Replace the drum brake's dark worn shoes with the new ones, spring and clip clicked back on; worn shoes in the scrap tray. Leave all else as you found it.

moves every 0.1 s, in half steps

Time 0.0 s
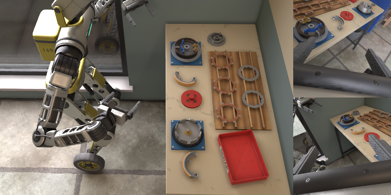C555 R470794451544528585589493456110e386816419 L488811583554544428420499440110e408839622

hold
R500494500 L500494500
R500480500e500482500 L500480500e502482500
R500464500e500464500 L500464500e500464500
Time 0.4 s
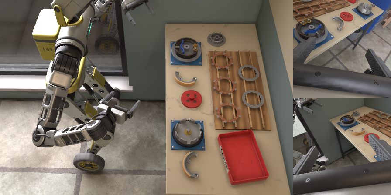C555 R470792451544528585589493456110e386815418 L488809583554544428420498440110e409837622

R500454500e500454500 L500454500e500456500
R500456500e500456500 L500456500e500456502
R500462500e498460502 L500462500e496458497
R500478500e497474504 L500478500e493472495
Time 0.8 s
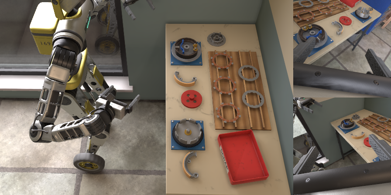C555 R470782451544528585589493456110e386805418 L488800583554544428420499440110e409828622

hold
hold
hold
hold
hold
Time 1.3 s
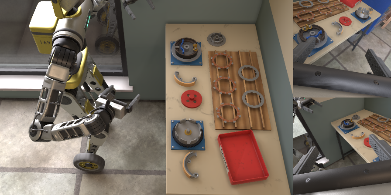C555 R470782451544528585589493456110e386804419 L488799583554544428420498440110e408827622

B500500495
B500500486
B500500475
R498500500 B500500466
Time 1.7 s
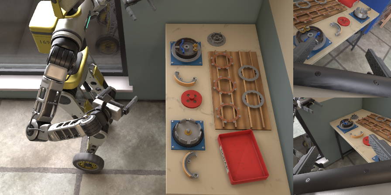C555 R468781449547528584588493453110e382804419 L489799580552544427419498442110e412827621

L500500498 B500500457
B500500448
R498500498 B500500440
B500500434
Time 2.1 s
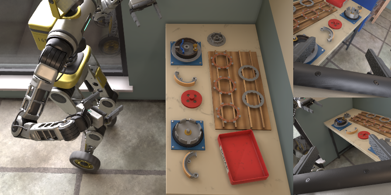C555 R456781440558528577581493442110e365804423 L495799567541544420411498454110e425827619

B500500429
B500500425
B500500421
B500500420
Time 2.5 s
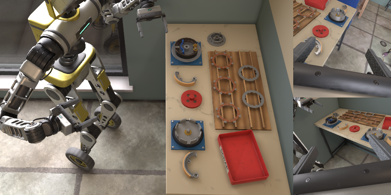C555 R431781429575528560564493423110e341804434 L501799543520544413403498477110e444827611

B500500419
L500500500 B500500420
B500500422
B500500426
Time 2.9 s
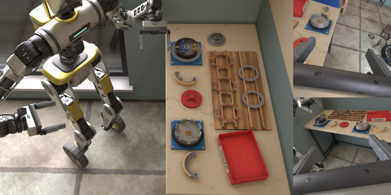C555 R406781425587528541544493410110e320804451 L500799518498544410400498501110e461827598

B500500431
B500500437
B500500444
B500500452
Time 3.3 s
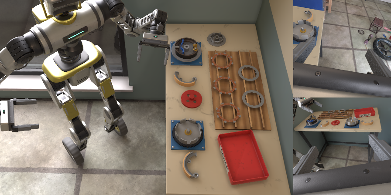C555 R385781426593528523526493404110e305804468 L495799499481544412402498520110e473827585

R502500500 B500500460
B500500469
B500500479
L502500502 B500500490
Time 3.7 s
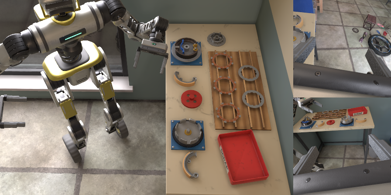C555 R375781428595528514516493402110e300804477 L492799490473544415404499530110e477827578

R502500498 B504500498
B513500501
B526500500
B539500499
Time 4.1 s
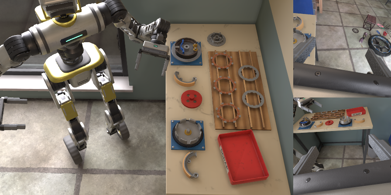C555 R377781424595528513516493401110e302804473 L494799486473544415405499530110e480827573

B550500499
B558500500
B562500500
B564500500
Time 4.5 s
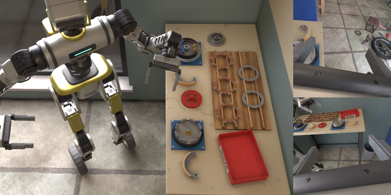C555 R389781403595528513516493401110e314804453 L507799465472544415405498530110e492827552

B562500500
B558500500
B551500499
B542500499
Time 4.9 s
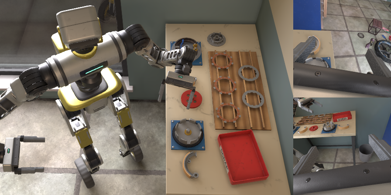C555 R402782381595528513516494401110e327804431 L519799443472544415405498530110e505827530

B530500500
B517500500
B505500502
B500500508
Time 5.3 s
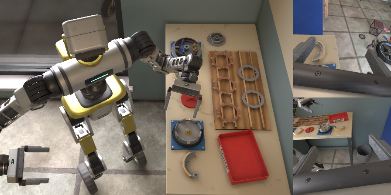C555 R407782373595528514516494401110e331804423 L524799435472544415405498530110e510827523

B499500519
R502500500 B500500531
L502500500 B500500542
B501500552
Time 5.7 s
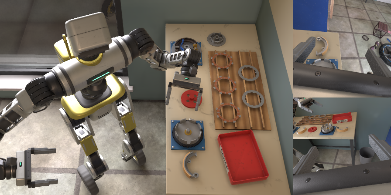C555 R415781372594528521524493403110e336804415 L527799444480544413402499522110e505827530

B501500560
R502500498 B500500567
L500500502 B500500573
B500500577
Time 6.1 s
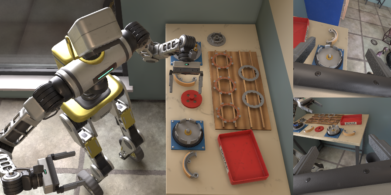C555 R437781370588528540543493410110e351804397 L532799463497544410400499502110e494826543

B500500578
B500500578
B500500577
B500500574
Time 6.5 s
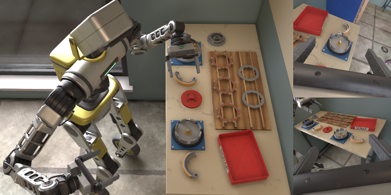C555 R459781374578528557560493421110e372804380 L533799484516544412402499482110e477826556

B500500569
B500500562
B500500554
L500500498 B500500545
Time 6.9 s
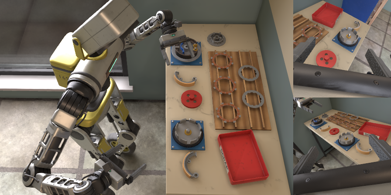C555 R481781382563528572576493436110e391804371 L529799506535544417408498461110e461826563

B500500535
R498500500 B500500524
B500500512
R498500498 L500500498
